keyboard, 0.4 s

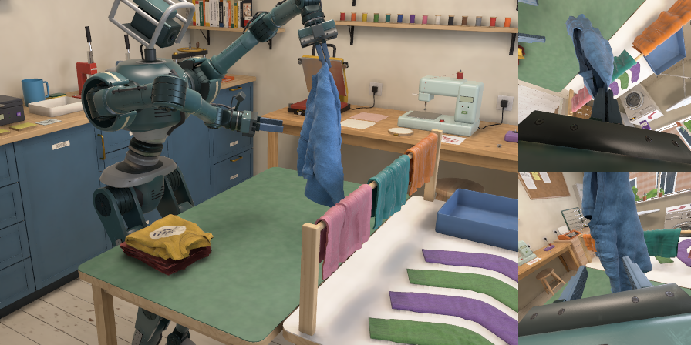R 65 424 1653, 99 13 -2, -2 0 -100, 64. L 203 224 1616, 28 90 -33, 96 -29 2, 2. Base. Camera 1534, 0 33 94, 100 0 0

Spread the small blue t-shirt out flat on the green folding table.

R> d13 r1 w7 e1 j1 L> x2
